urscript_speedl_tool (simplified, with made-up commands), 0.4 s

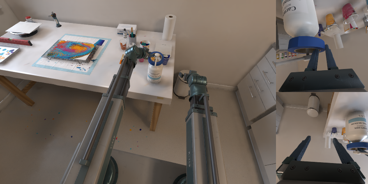R 320 595 595, 17 59 79, -98 1 21, 80. L 100 580 790, 55 53 65, -70 -13 70, 21. Camera 802, 0 79 61, 100 0 0

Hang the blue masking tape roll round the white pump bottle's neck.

right: speedl(in_tool([0.000, 0.000, 0.000, 0.00, 0.00, 0.00]), a=5)
right: rq_move(0)
left: speedl(in_tool([0.047, -0.010, 0.024, -0.02, 0.28, -0.29]), a=5)
left: rq_move(208)
